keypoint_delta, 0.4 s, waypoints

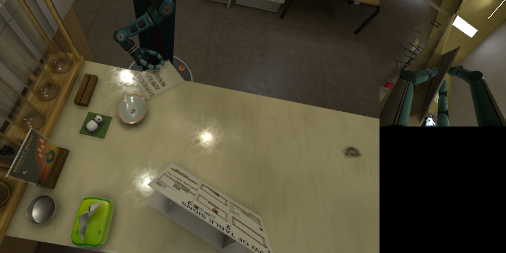R -62 918 734, 86 0 -51, 0 -100 0, 24, tips 0 -20 153, 17 10 153, -18 10 152. Base. Camera 1673, 10 91 40, 99 -10 0

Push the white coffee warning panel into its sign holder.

R503500498499494499499507499t500504500i496498500m503498500 B500500500
